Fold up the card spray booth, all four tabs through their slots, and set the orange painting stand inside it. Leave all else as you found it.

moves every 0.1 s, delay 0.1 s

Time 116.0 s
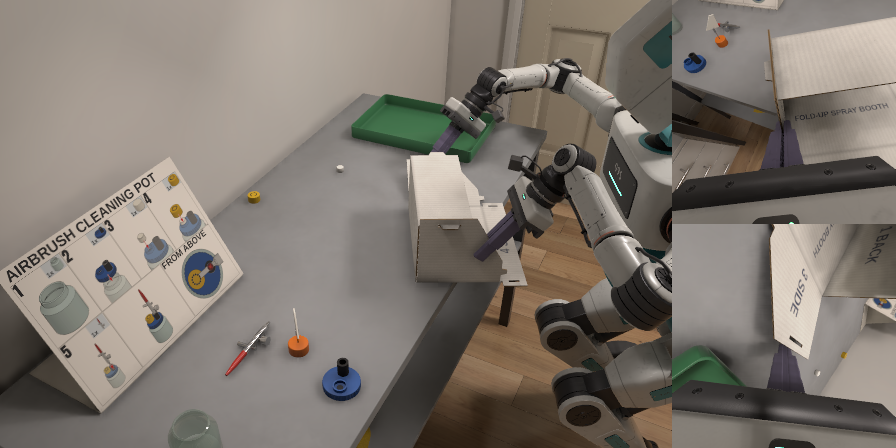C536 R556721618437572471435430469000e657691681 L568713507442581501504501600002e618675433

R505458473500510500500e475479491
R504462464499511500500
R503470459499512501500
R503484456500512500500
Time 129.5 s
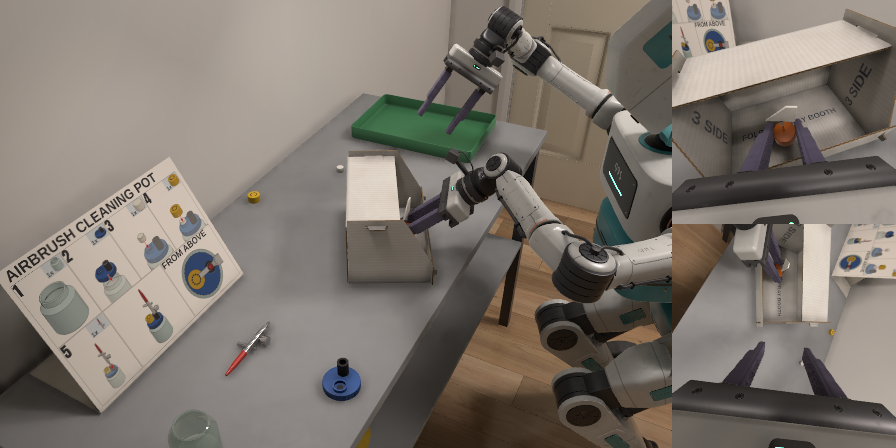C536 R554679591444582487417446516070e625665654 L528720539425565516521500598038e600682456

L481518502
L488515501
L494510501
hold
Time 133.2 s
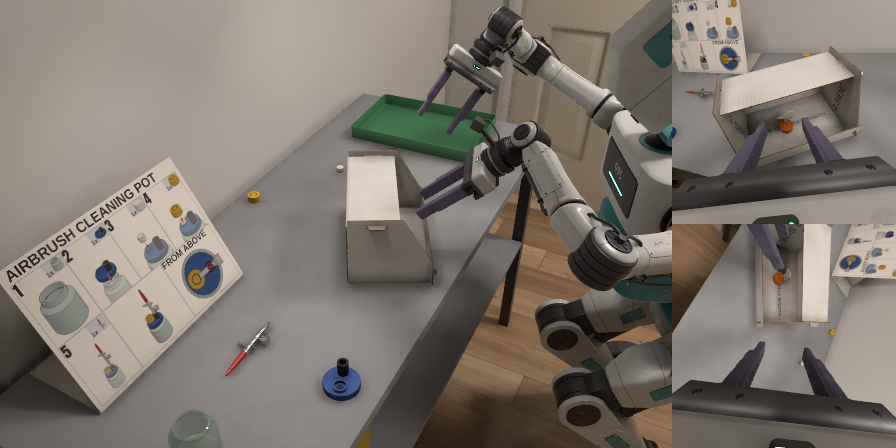C536 R554679591444582487417446516070e625665654 L541699535425564516521500598066e605670452

done
